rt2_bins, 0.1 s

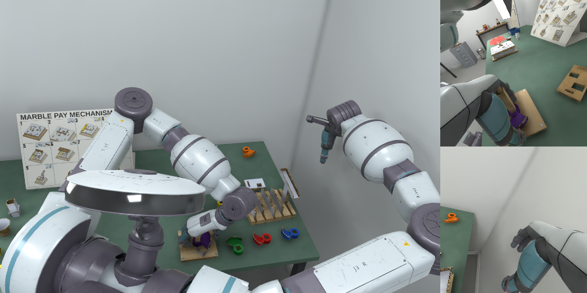R 888 -307 229, -1 0 -100, 100 0 -1, 73, tips 22 11 153, 34 105 154, 9 105 155. L 472 3 40, 21 5 -98, 56 -82 8, 71, tips 21 -12 154, 34 -104 155, 9 -103 154. Base. Camera -194 -293 979, 75 28 -60, 38 -92 5

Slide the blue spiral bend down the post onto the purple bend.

0 128 128 128 128 128 128 98 128 128 128 128 128 128 128 128 128 128 128 134 128 128 128 103 128 128 128 128 128 128 128 128 128 128 128 128
